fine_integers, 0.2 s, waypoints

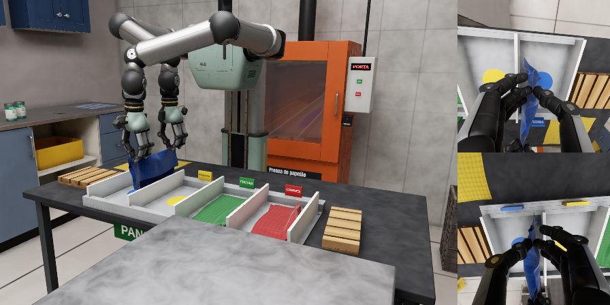R 436 36 158, 0 0 -100, -16 99 0, 0, tips 0 -10 144, 23 18 147, 0 6 144, -23 18 147. L 617 51 160, 1 -5 -100, 16 -99 5, 0, tips 0 8 144, 23 -18 147, 0 -10 144, -23 -18 147. Base. Camera 1359 950 460, -79 -56 -25, -58 81 1
43573,3577,15787,2522,-31268,-16,0,0,-1044,14369,2303,1823,14670,0,636,14398,-2303,1822,14657,61744,5063,16000,30795,2408,23,0,0,763,14363,2303,-1810,14685,0,-954,14443,-2303,-1815,14683,0,0,0

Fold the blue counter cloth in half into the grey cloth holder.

43781,2772,14712,2518,-31280,-34,0,0,263,13705,2303,1788,14659,0,-1051,13504,-2303,1769,14615,61884,5090,15007,30747,2408,54,0,0,-577,13684,2303,-1852,14657,0,809,13564,-2303,-1870,14663,-9,15,1
